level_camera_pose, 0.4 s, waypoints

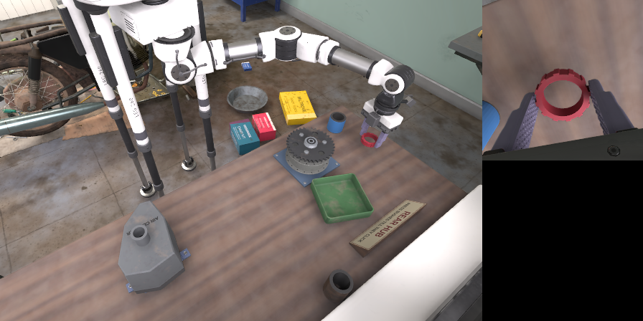R 430 689 688, 0 100 0, 48 0 -87, 56. Base. Camera 740, 0 76 65, 100 0 0
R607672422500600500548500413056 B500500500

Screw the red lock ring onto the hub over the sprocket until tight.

R576650413501600500575499434046
